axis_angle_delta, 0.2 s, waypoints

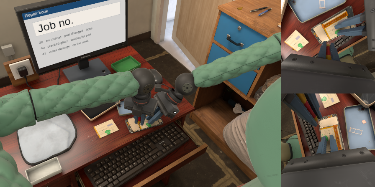R 605 -190 21, 12 66 -74, 98 -18 0, 13. L 596 -132 59, 0 0 -100, -78 -63 0, 13. Base. Camera 95 211 824, 58 -40 -71, -53 -85 4

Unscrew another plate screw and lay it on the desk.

right position: -0.1 -0.1 -0.5; rotation: -0.96 0.17 0.20 1.0; gripper: 1.3
left position: 0.1 0.0 -0.2; rotation: -0.99 0.12 0.10 0.5; gripper: 0.0
